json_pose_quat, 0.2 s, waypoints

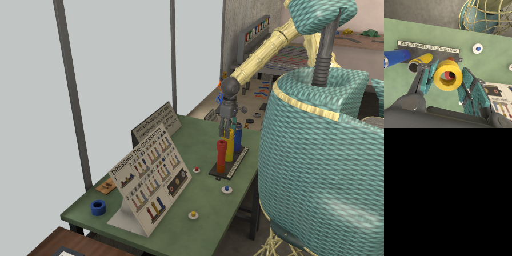R 515 -287 235, 0 1 -100, -5 100 1, 54. Base. Camera -237 1031 1064, 52 -71 -47, -81 -59 0
{"arm": {"position": [0.515, -0.287, 0.235], "rotation": [0.000, 0.023, -1.000, -0.003], "gripper": 0.054}, "base": [0.000, 0.000, 0.000]}

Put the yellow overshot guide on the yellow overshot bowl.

{"arm": {"position": [0.531, -0.339, 0.231], "rotation": [-0.002, 0.164, -0.987, 0.000], "gripper": 0.045}, "base": [0.000, 0.000, -0.001]}
